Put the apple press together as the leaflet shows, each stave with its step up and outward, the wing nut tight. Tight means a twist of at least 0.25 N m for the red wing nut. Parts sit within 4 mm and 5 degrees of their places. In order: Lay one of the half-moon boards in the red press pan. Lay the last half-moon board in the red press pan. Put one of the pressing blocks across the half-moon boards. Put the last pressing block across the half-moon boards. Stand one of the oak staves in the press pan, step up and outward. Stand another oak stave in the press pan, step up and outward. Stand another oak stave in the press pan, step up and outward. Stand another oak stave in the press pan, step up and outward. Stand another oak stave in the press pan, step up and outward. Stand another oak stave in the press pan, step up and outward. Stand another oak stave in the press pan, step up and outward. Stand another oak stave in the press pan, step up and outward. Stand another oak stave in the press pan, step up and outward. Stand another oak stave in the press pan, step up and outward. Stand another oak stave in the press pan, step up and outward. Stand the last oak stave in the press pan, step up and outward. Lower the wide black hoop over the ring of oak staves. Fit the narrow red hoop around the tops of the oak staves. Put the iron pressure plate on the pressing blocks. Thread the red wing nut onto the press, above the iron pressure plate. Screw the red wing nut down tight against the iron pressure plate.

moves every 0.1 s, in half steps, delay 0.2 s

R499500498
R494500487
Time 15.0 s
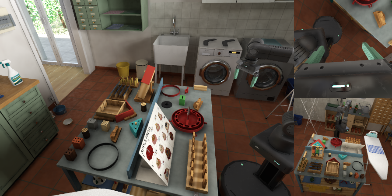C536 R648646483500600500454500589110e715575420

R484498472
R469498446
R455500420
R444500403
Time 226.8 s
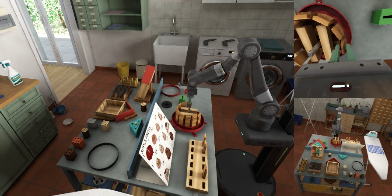C536 R576705514500600500525500597018e641588481

R498458419500474500500
R496486391500464500500
R496498377500460500500
R496498373500458500500
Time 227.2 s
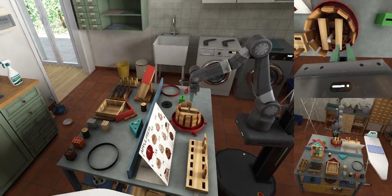C536 R575695497500600500506500600025e649584473

R498498372499456498500
R497500375497458499500
R497500375498458501500
R496500373498458501500
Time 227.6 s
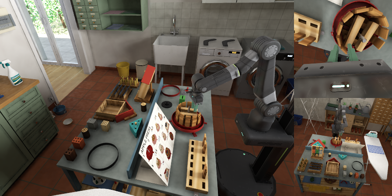C536 R574694469500600500474500597026e651583463

R496498373498458501500
R496500376500458500500
R496500376500458500500
R497500375497458499500
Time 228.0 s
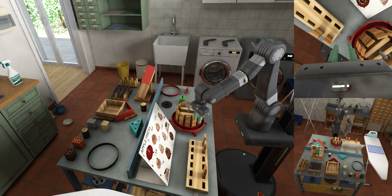C536 R573694441500600501444499583026e650585452

R497498375497458499500
R495498374498458501500
R495500374498458501500
R496500377498458501500
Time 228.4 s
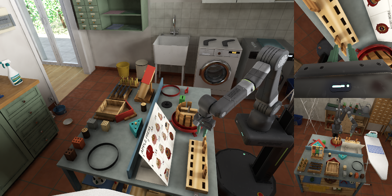C536 R572694412500600501420500560026e647589440

R497500379498458501500
R497512393498462501500
R498542423499474498500
R500562453499484498500
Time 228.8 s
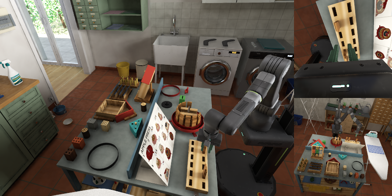C536 R571696386500600501405500533026e644596427

R499560480
R502542499
R502520504
hold
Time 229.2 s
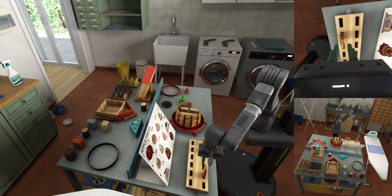C536 R571708379501600501403501526026e639602420

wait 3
R502498504
R503498505
hold
hold
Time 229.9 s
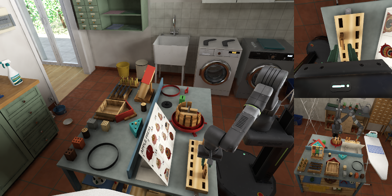C536 R571709380501600500403500526026e639602420

hold
R504514503
R505532502499500503500
R504536500
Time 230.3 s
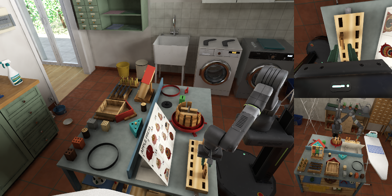C536 R571710380500600500403500526026e639603420

R504530500
R503520501
R503506501500498500474
hold
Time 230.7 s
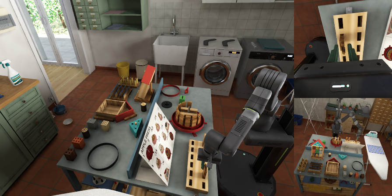C536 R571717380500600500403500526026e637605418

R501498502
hold
hold
hold
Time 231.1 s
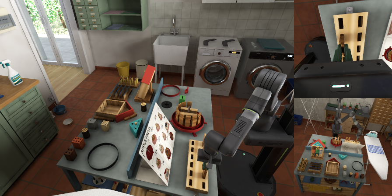C536 R571717380500600500403500525007e637605418

R503496501
R504478503
R504454503
R502422504
R501400502
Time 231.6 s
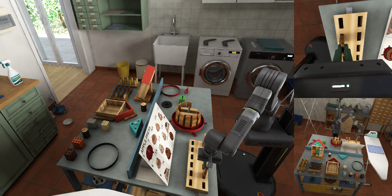C536 R572710380500600500403500525007e639603419

R503388501
R504388503
R504390509
R506396522
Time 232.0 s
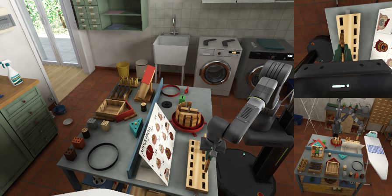C536 R572689380499600500403499525007e645596425

R512422557
R518452593
R522476614
R524492619
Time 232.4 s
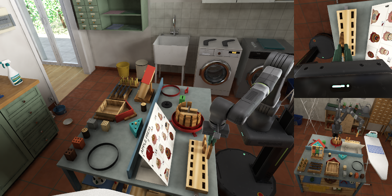C536 R574671395499600500403500525007e652588436

R525500621
R524500624
R524498624
R524498624
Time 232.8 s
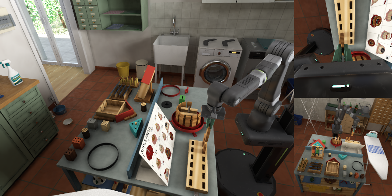C536 R579671419500600500403500525007e661581450

R523500622
R523500622
R523500622
R521500623
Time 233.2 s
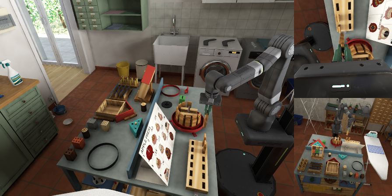C536 R584671446500600499403500525007e669578460

R521498623
R523502622
R522516614
R517534600
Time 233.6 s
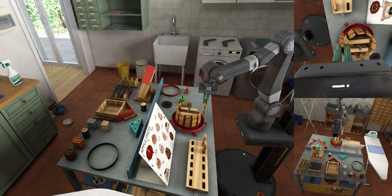C536 R589672473499600499403500525007e674576467

R510562566
R504588531
R502598508
R500592500
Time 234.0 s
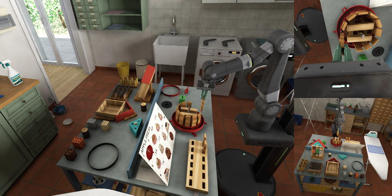C536 R591685488500600500403500525007e668578470

R502574499
R502552499
R502526499
hold
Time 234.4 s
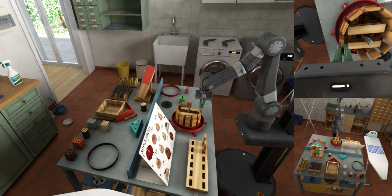C536 R591702488500600500403500525007e657581470

hold
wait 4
R499500498
hold
hold
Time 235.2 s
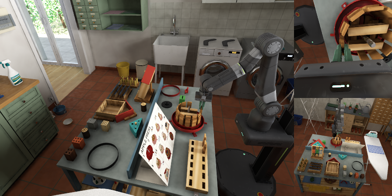C536 R591703488500600500403500525007e657581470

hold
R502500499
R504502498
R504504498500502500500
R504506498
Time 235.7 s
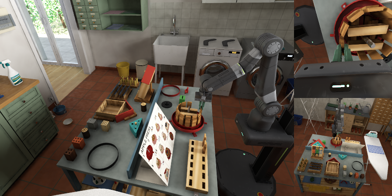C536 R591703488500600500403500525007e656581470

R504508498
R502510499
R502510499
R502508499
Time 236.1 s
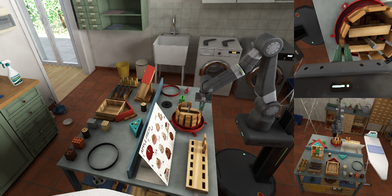C536 R592705488500600500403500526007e655581470

R502508499498500501500
R502510499
R502510499
R501508497
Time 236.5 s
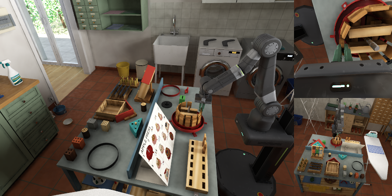C536 R592707488500600500403500526007e653582470

R501508497
R500510500
R500508500
R502506499
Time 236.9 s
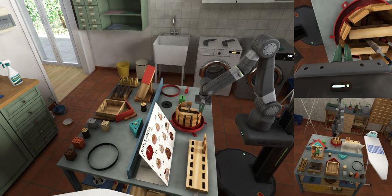C536 R592710488500600500403500526007e652583470

hold
R501502497
hold
hold
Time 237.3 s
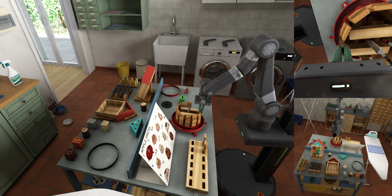C536 R592710488500600500403500526007e651583470

R502500499500500500500
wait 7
R502498499500500500511
hold
hold
hold
hold
hold
hold
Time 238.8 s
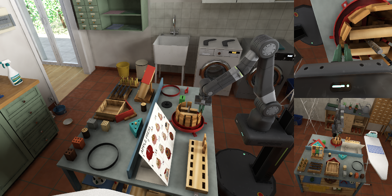C536 R592710488500600500403500526007e651583470

R500490500
R500472500498500501500
R501456484
R500446458499500498508
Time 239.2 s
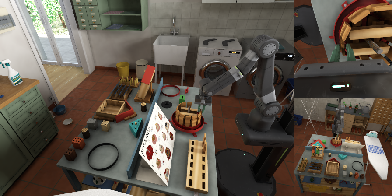C536 R591707488500600500403500526018e653582470

R494458427
R489482403
R488496388
R488500384
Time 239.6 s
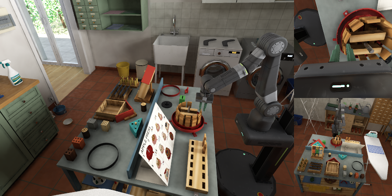C536 R590699476500600500403500526018e659580465

R490500383
R488500384
R489510394
R492528410
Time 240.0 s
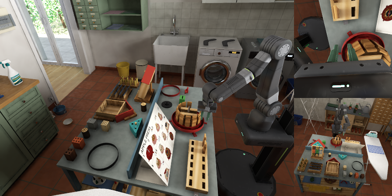C536 R587699450500600500403500526026e658581456

R496540442
R499544476
R501532497
R501512502
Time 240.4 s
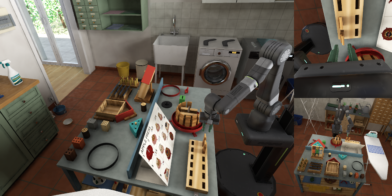C536 R586707433501600500403500526026e651585448

hold
hold
hold
hold
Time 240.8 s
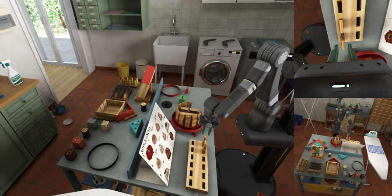C536 R586709433500600500403501526026e650586448

R502518504501498502500
R503536505
R502538504
R502532504
R501520502
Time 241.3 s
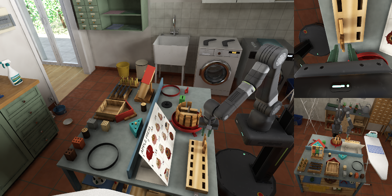C536 R586715434500600500403500525026e647588446

R503508501500500500474
hold
R501500502
hold
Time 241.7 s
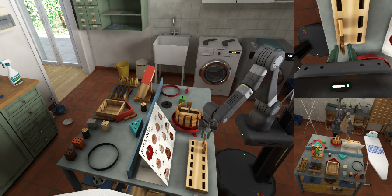C536 R586718434500600500403500525026e645589445

hold
hold
R503494501
R503478501
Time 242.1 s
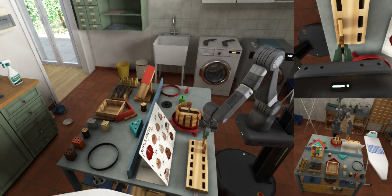C536 R585718434500600500403500525007e645589445

R503456501
R503426501
R503402501
R503392501
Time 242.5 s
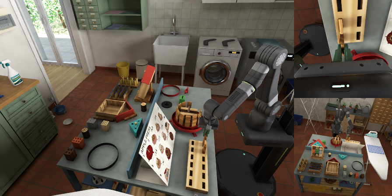C536 R585708434500600500403500525007e651585448

R502392504
R501394506
R503398516500496500500
R506420550500488500500
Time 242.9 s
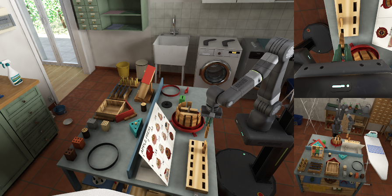C536 R586684434500600500403500525007e664580455

R509446587500480500500
R508474609500476500500
R511492619502474499500
R512500621502472499500
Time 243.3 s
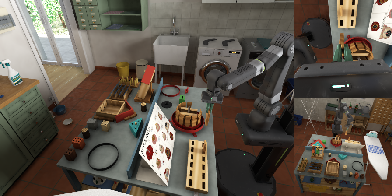C536 R587671451499600499401500512007e672577462

R512500621503472501500
R511502624503472501500
R512504621502472499500
R509520611500474500500
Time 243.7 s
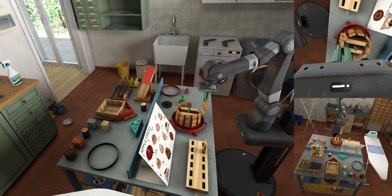C536 R589671478500600500400500490007e674576467

R508540596501478502500
R505568562503486501500
R502588528
R501596506502498499500
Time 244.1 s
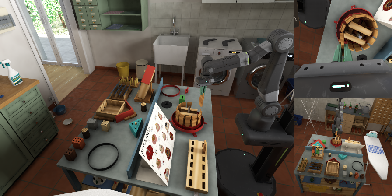C536 R591680498499600499403499475007e669578472

R503592501
R502574499
R502550499
R502524499
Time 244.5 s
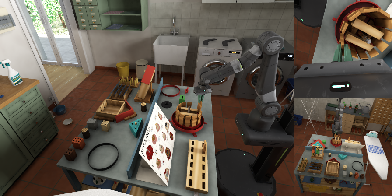C536 R591699499500600500404500474007e657581474

hold
hold
R502498499
R502502499
R502504499
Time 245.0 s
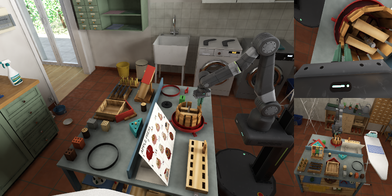C536 R591703499500600500404500474007e655582474

R503506501
R504508500
R504508500
R502508499
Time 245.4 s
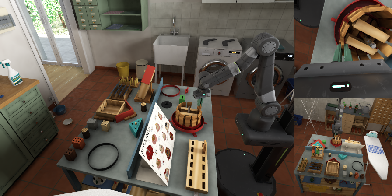C536 R591704499500600500404500474007e654582474

R502510499
R502510499
R502508499
R502508499
